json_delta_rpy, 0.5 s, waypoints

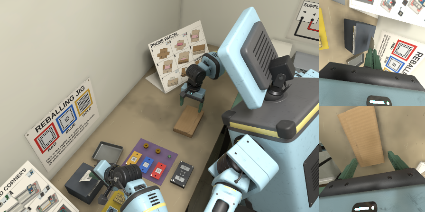R 473 3 81, -2 5 -100, 95 33 0, 90. L 430 596 158, 74 27 -62, 58 21 78, 0. Base. Camera -82 732 1017, 51 -47 -72, -67 -74 0

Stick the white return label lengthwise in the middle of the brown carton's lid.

{"right": {"position": {"x": 0.0, "y": 0.0, "z": 0.1}}, "left": {"position": {"x": 1.5, "y": 0.3, "z": 21.4}}, "base": {"forward": 0.1, "left": 0.0, "turn_left": 0.0}}
